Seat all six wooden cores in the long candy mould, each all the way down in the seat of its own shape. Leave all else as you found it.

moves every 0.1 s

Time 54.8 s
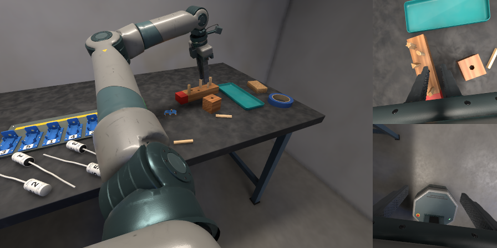C536 R604574282500600500530500405128e621525201 L523579444516597519539511409030e443532382

L509501475495506519500e541524521
L506501480496504515500e534519516
L503501485497503511500e524506509
L503500486498502510500e518488503
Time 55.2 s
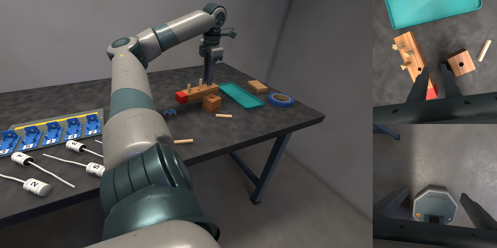C536 R604574282500600500530500405128e620525200 L526580438499599514532514406030e454537387

L504500484498503511500e519470499
L507500481497504513500e525454495
L509501479496505515500e532447492
L511501477496505517500e541447491
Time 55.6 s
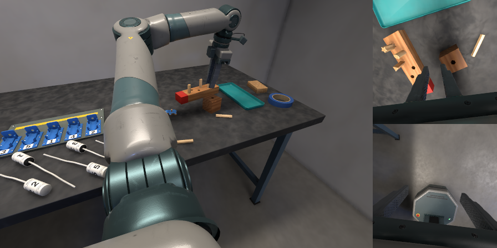C536 R604574282500600500530500405128e621525200 L528581432483598511526515405030e462524386

L512502474496506519500e550455492
L512503471495506521500
L513504470494507522500
L514505471494507522500
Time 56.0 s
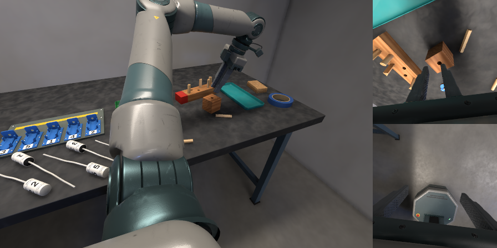C536 R604574282500600500530500405128e620525201 L532582423460591508515515402030e479510383

L514506471494507522500e570477487
L514507471495507522500e572481484
L513508471495506523500e572489484
L513510472495506523500
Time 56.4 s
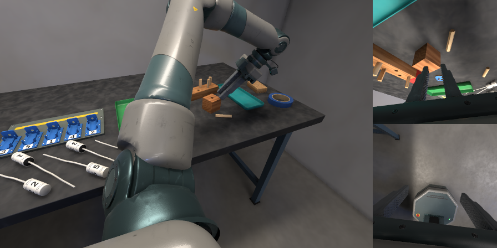C536 R604574282500600500530500405128e620525201 L537585413437577507503512401030e502503379

L513513474494506523500
L511517476494507522500
L510520479495507522500
L508521484495506520500
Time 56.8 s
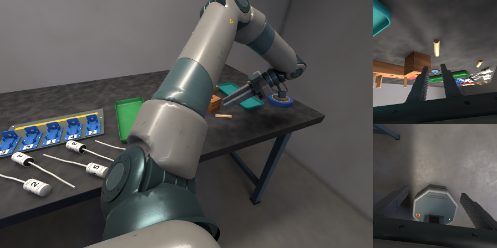C536 R604574282500600500530500405128e620525201 L541591406419558509492505400030e523508375

L505520490496505517500
L502515495497503511500
L500508497499502506500
hold
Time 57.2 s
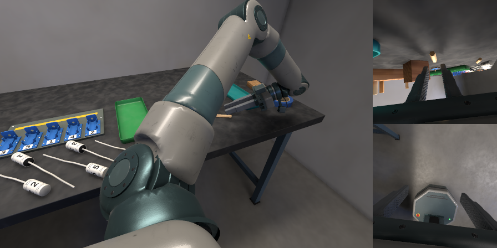C536 R604574282500600500530500405128e620525201 L542596404412547510489500401030e535515372

hold
hold
hold
L500507499
L500514499
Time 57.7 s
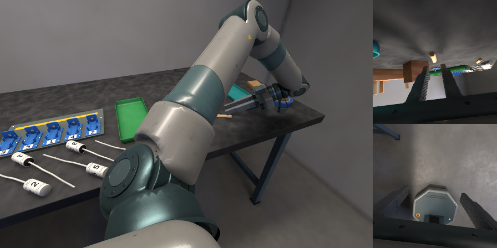C536 R604574282500600500530500405128e620525201 L542597404412547510488500401030e536516372

L500517499
L500514499
L500509499
L500504499500500499500
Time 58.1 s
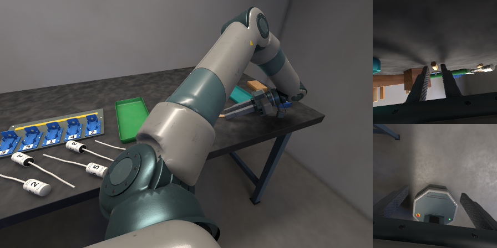C536 R604574282500600500530500405128e620525201 L542602404412547510488500401030e537519373

L499500499
L499499499500500499470
hold
hold
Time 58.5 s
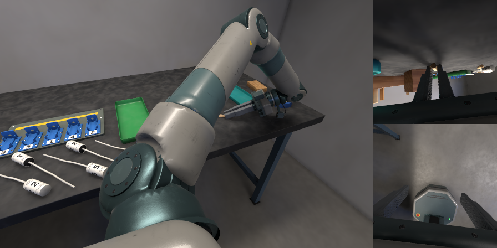C536 R604574282500600500530500405128e620525201 L542603404413548510488500401013e537519373

hold
L499496498
L498486499500499495500
L497475500501498490500
L496464501501497484500
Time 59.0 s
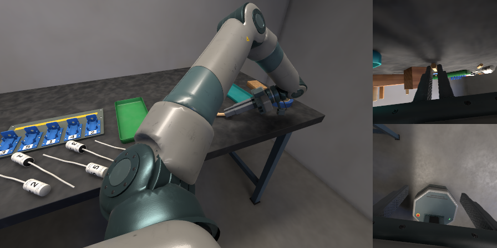C536 R604575282500600500530500405128e620525201 L542601404414550510489501401013e533515374

L494458503501496480500
L493456506501495478500
L491456509502495477500
L490458514502495477500
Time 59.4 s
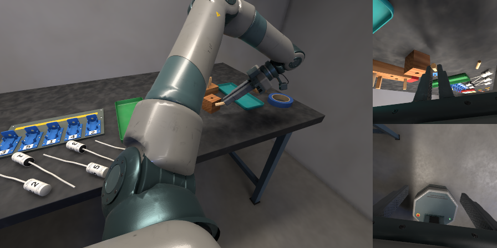C536 R604574282500600500530500405128e620525201 L540586407430571507495504400013e513504376

L488460517502496477500e440479500
L485463521502496477500e444482497
L483467525502496477500e443489498
L480472529502496477500e441502503
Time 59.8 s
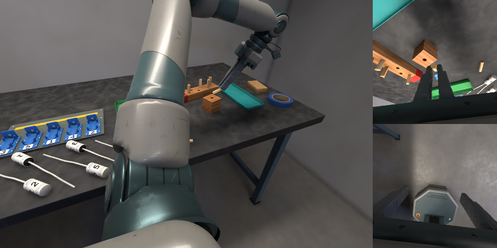C536 R604574282500600500530500405128e620525201 L536573414452588505502507400013e491497376

L479477533502496477500
L478483535502496477500
L477488537502495477500
L477494538502495477500
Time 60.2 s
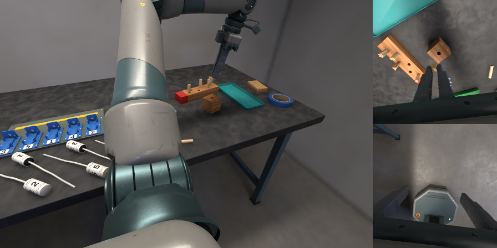C536 R604574282500600500530500405128e620525201 L529567426479598505509507401013e470504379

L477499538503496477500
L478505538503496477500e456539506
L478509537502496478500e460531500
L479514536502496478500e464520495
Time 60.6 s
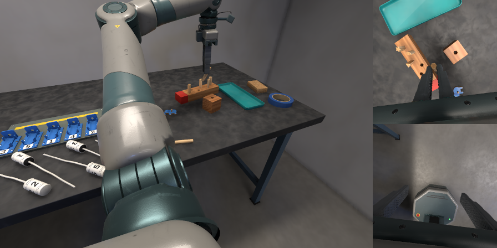C536 R604574282500600500530500405128e621525200 L522568439506600506516505401013e453516381

L480519534502496478500e465516492
L484525528503495477500e465513490
L488529521503495477500e464516489
L492528512502496480500e468517490
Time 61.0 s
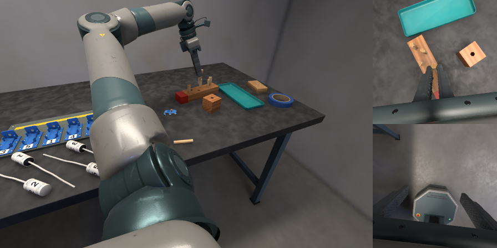C536 R604574282500600500530500405128e621525200 L516576450532594509522502402013e441521378

L495524505502497484500
L498515501501498490500
hold
hold
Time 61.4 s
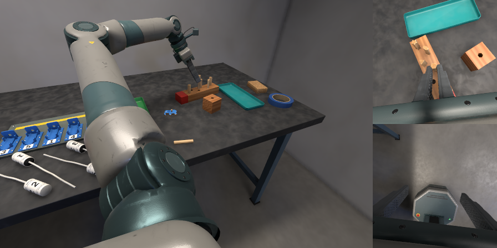C536 R604574282500600500530500405128e621525200 L516583452546588512525500403013e434526375

hold
hold
L499501499500501500500
L499503499501503500500
L500505499
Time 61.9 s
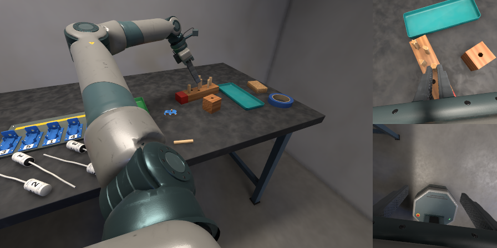C536 R604574282500600500530500405128e621525201 L515584452546588511523500403013e434526376

L500505499
L500505498
L499505498
L499504498
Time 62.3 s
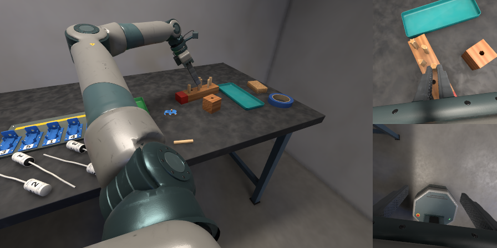C536 R604574282500600500530500405128e621525200 L516586452546588511522501402013e433527376

hold
hold
hold
hold
L500502499
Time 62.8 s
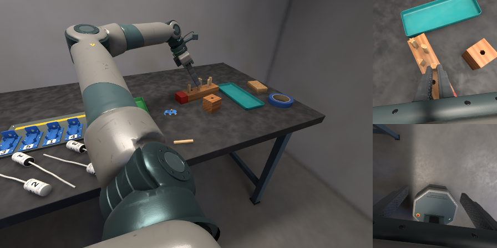C536 R604574282500600500530500405128e621525200 L516587452546588511522501402013e433527376

L499506499
L499510499
L499512499
L500510499
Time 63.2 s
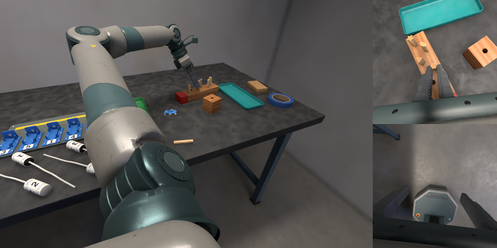C536 R604574282500600500530500405128e621525200 L516590452546588511522501402013e433528376

L500507499
hold
L499501499
hold
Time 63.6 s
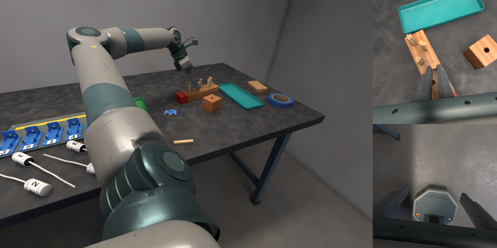C536 R604574282500600500530500405128e621525201 L516592452546588511522501402013e433529376

hold
L499500499500500500510
L499500499500500500509
hold
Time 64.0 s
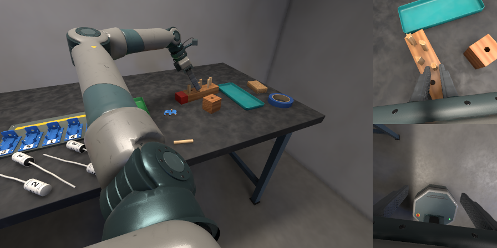C536 R604575282500600500530500405128e621525201 L516592452546588511522500402021e433529376

hold
L499496498
L497487498
L495476496500500501508
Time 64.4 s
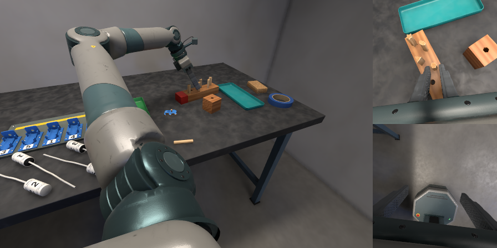C536 R604574282500600500530500405128e621525200 L515590452546588511522501402026e433529376

L492468486499500505500
L490468474498500511500
L489475462497501516500e506466490
L489484455496501520500
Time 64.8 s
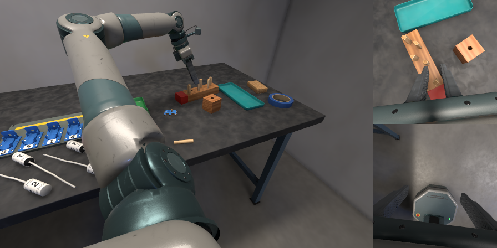C536 R604574282500600500530500405128e621525200 L512581443535593509522501402030e433521373

L489492451496501522500
L490497449495501523500
L490500449495502523500
L490502449495502523500
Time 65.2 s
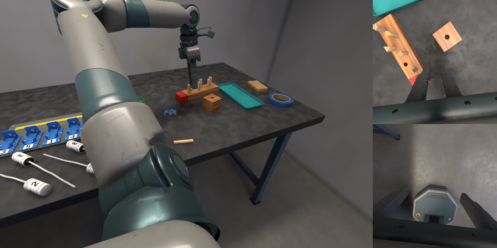C536 R604574282500600500530500405128e621525201 L509580426508600504520502402030e437508369

L490502449495501523500
L490503449495501523500e529471497
L491504449495501523500
L491505449495501523500
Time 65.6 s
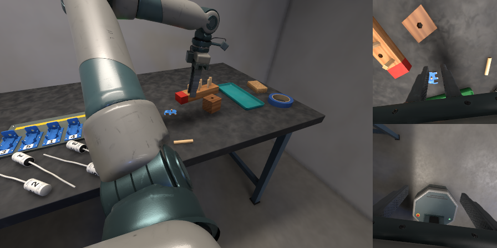C536 R604574282500600500530500405128e621525201 L506581412484599500518503402030e445498367

L491506449495501523500
L491506450495501523500
L491506450495501523500
L492507450495501523500e549487504
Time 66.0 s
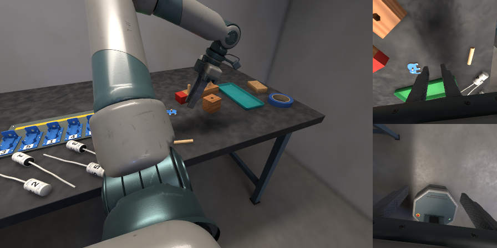C536 R604574282500600500530500405128e621525201 L502584393454589495516503401030e458492368

L492508450495501523500e553489505
L492510450495501523500e556493506
L492511451495501523500
L492513452495500523500
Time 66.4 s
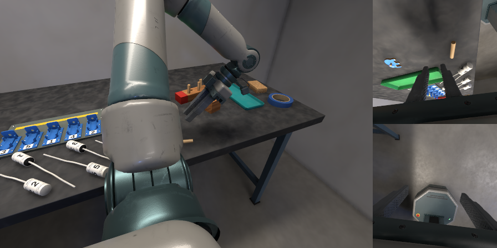C536 R604574282500600500530500405128e620525201 L500588376431572492514502401030e476488369

L494515457495500523500
L495517463495500522500
L497518474496500519500
L497517483497500515500
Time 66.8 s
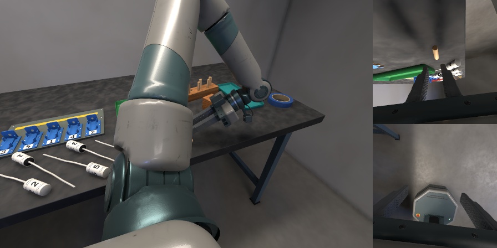C536 R604574282500600500530500405128e620525201 L498594365415552490513501401030e498492372

L498511492498500509500
L499505496
hold
hold
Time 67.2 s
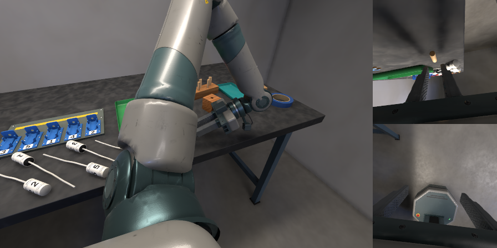C536 R604574282500600500530500405128e620525201 L498596364412547489513500401030e505496374

hold
hold
hold
L500507499
L501515498
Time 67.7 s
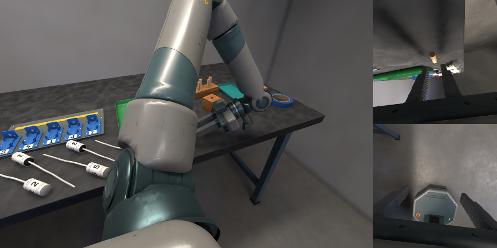C536 R604574282500600500530500405128e620525201 L498597364412547489513500401030e506497374

L501518499
L500515499
L499509499
hold
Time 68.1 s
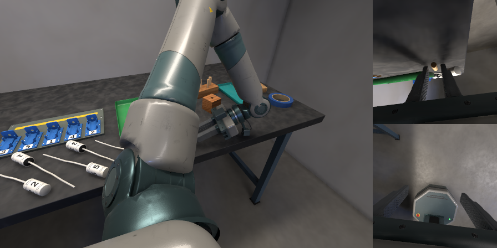C536 R604574282500600500530500405128e620525201 L498602364412547489513500401030e508501376

hold
L500499499500500500471
L500499499
hold
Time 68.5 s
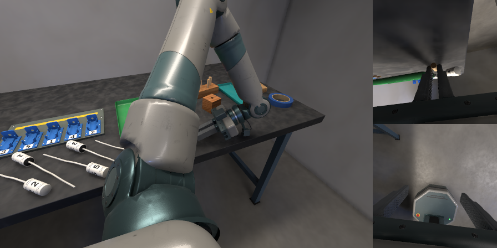C536 R604574282500600500530500405128e620525201 L499603364412547489513500401012e509501376

hold
L499497500500500499500
L499488503500500495500
L499478509501501490500
L500469522501501484500e444472490
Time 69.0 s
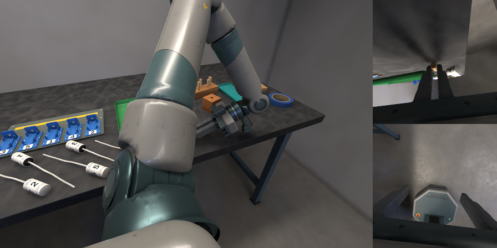C536 R604574282500600500530500405128e620525201 L498600365415551489513499401012e503498375

L500465534501502480500e433473488
L501466544501502478500
L502468549502503477500
L502471551502503477500
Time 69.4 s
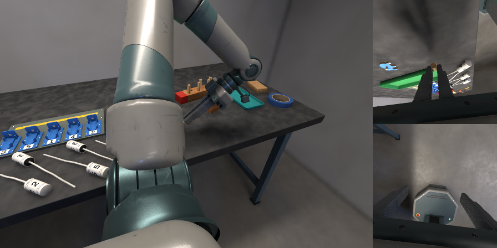C536 R604574282500600500530500405128e620525201 L500589379431571490511497401012e478491372

L502472553502503478500
L502474553502502478500
L503475554502502478500e457511495
L503476554502502477500e462514497
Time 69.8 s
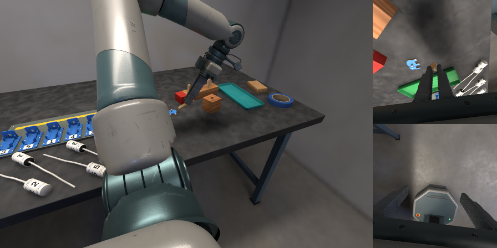C536 R604574282500600500530500405128e621525201 L501580397453588492508496400012e459493369

L503477555503502477500e467517500
L503479556503502477500e472521504
L504480556503502477500e477524507
L504483556502502477500e482528511
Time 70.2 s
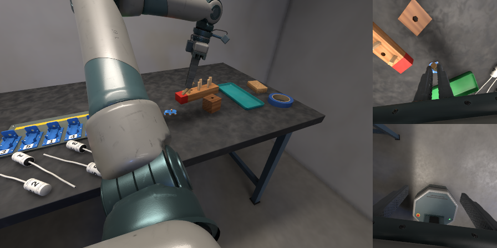C536 R604574282500600500530500405128e621525201 L502573416478598495504496400012e448499370

L504484557502502477500e488530513
L505489558502502477500e493533516
L505493558503502477500e498536519
L506504557503502477500e501541521
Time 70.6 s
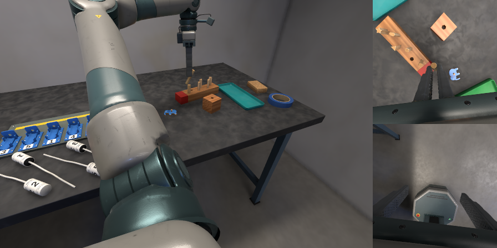C536 R604574282500600500530500405128e621525201 L504569433503600496501496400012e444510374

L505514553503502477500e501545520
L504526541502502476500e493546515
L503531528502501477500
L502530514502501480500
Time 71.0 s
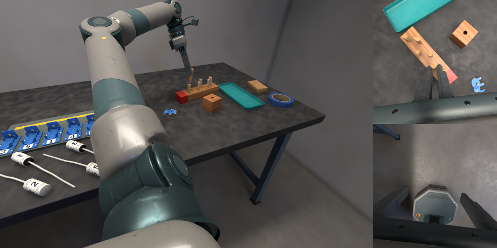C536 R604574282500600500530500405128e621525200 L506576451533594497497498400012e442525379

L501524505502501484500
L501514500
L500506499501500495500
hold
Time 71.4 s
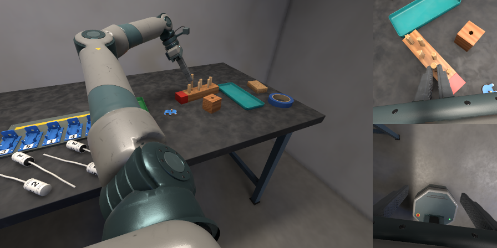C536 R604574282500600500530500405128e621525200 L507583453547588498496500400012e436531378

hold
L499499498
hold
L499500498
L498503498
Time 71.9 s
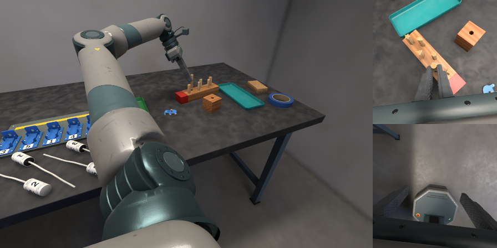C536 R604574282500600500530500405128e621525200 L506583453547588498497500400012e436531378

L498505498
L499505499
L499505499
L499506499
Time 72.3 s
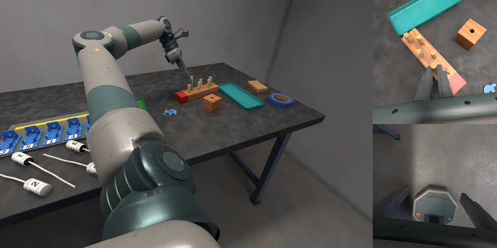C536 R604574282500600500530500405128e621525200 L506585453547588498497500400012e435531378

L499505499
hold
L499501498500500501500
hold
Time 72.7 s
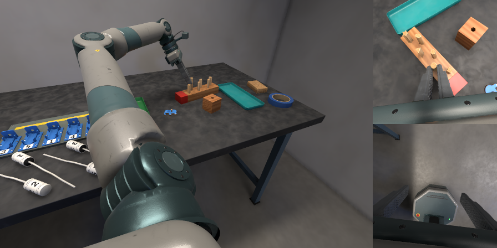C536 R604574282500600500530500405128e621525200 L506587453547588498497500400012e435532378

hold
hold
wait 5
L498502498
L498506498
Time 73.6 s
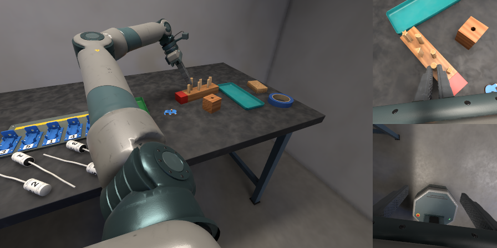C536 R604574282500600500530500405128e621525200 L506587453547588498497500400012e435532378

L499510499
L499512499
L500511499
L500508499
